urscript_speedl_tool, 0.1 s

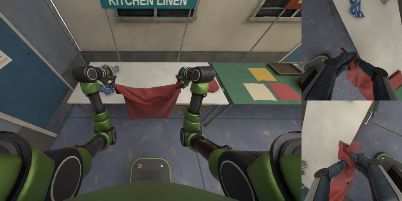R 200 492 477, 4 94 33, 53 26 -81, 0, tips 0 -12 143, 12 2 146, -12 3 145. L -259 491 476, -5 95 32, 52 -25 81, 0, tips 0 11 144, 12 0 147, -12 -3 146. Base. Head 0 55. Camera 1707, 0 82 57, 100 0 0

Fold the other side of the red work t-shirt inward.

speedl(in_tool([-0.009, 0.025, 0.085, 0.00, 0.00, 0.00]), a=5) # right
rq_move(255) # right
set_thumb([0.000, 0.000, 0.000]) # right
set_index([0.000, 0.000, 0.000]) # right
set_middle([0.000, 0.000, 0.000]) # right
speedl(in_tool([-0.024, -0.014, 0.084, 0.00, 0.00, 0.00]), a=5) # left
rq_move(255) # left
set_thumb([0.000, 0.000, 0.000]) # left
set_index([0.000, 0.000, 0.000]) # left
set_middle([0.000, 0.000, 0.000]) # left
set_base([0.000, 0.000, 0.00])
set_head([0.00, 0.00])
